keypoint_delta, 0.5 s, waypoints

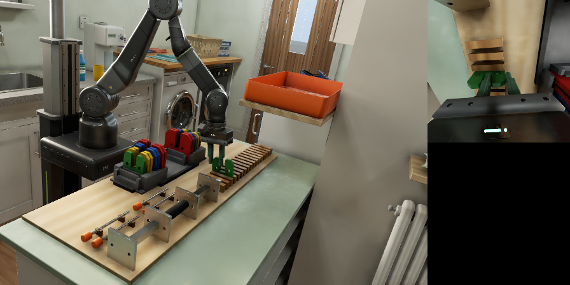R 78 493 1134, 12 99 -6, -87 14 48, 31. Base. Camera 573, 5 35 94, 99 -14 0

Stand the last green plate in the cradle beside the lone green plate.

R424369522485504505500499497 B500500500
